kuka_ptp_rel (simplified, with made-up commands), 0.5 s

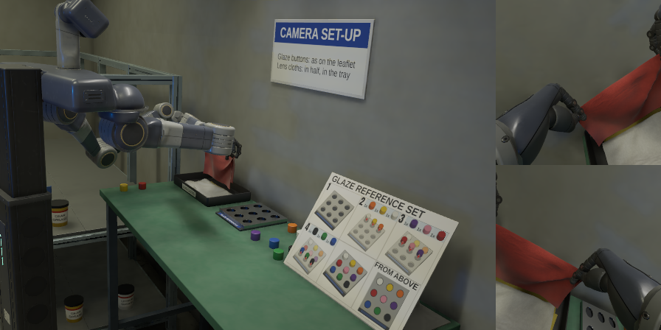R joints 4 81 -90 70 22 -77 92, 666 19 173, 40 -1 -92, 89 -24 39, 0, tips 10 64 117, 22 42 122, 5 76 124, -10 43 56, -22 42 51. L joints 25 52 -27 70 38 -58 -12, 714 215 180, 36 -16 -92, -89 24 -39, 0, tips 12 -51 119, 21 -39 121, 5 -60 124, -10 -43 56, -22 -42 51. Torso joints 606. Base. Camera -531 -1308 627, 68 69 -26, 72 -69 6

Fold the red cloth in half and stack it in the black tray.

R: PTP_REL {A1 -3.71, A2 -2.73, A3 -0.83, A4 -11.88, A5 -4.33, A6 7.99, A7 0.53}
R: GRIP(0.5)
L: PTP_REL {A1 -4.33, A2 3.91, A3 1.52, A4 -15.60, A5 5.79, A6 11.30, A7 -8.91}
